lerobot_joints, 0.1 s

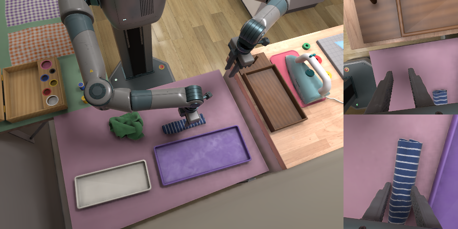R joints 79 6 -86 82 -101 91 -13, 612 70 55, 0 0 -100, 100 -2 0, 44. L joints 83 63 -75 124 -87 100 -31, 488 334 174, 0 0 -100, 100 -2 0, 34. Torso joints 679. Base. Camera 896 -167 1019, -32 18 -93, 35 94 6
{"right_j1.pos": 79.1, "right_j2.pos": 5.8, "right_j3.pos": -86.0, "right_j4.pos": 81.8, "right_j5.pos": -101.3, "right_j6.pos": 91.1, "right_j7.pos": -13.3, "right_grip.pos": 34, "left_j1.pos": 83.4, "left_j2.pos": 62.8, "left_j3.pos": -74.5, "left_j4.pos": 123.6, "left_j5.pos": -87.2, "left_j6.pos": 99.5, "left_j7.pos": -30.8, "left_grip.pos": 26, "t1.pos": 678.8, "forward.pos": 0.0, "left.pos": 0.0, "turn_left.pos": 0.0}

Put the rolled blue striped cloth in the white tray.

{"right_j1.pos": 79.2, "right_j2.pos": 5.8, "right_j3.pos": -85.9, "right_j4.pos": 82.2, "right_j5.pos": -101.2, "right_j6.pos": 91.3, "right_j7.pos": -12.9, "right_grip.pos": 61, "left_j1.pos": 83.4, "left_j2.pos": 62.8, "left_j3.pos": -74.5, "left_j4.pos": 123.5, "left_j5.pos": -87.3, "left_j6.pos": 99.5, "left_j7.pos": -30.8, "left_grip.pos": 26, "t1.pos": 678.9, "forward.pos": 0.1, "left.pos": 0.0, "turn_left.pos": 0.0}
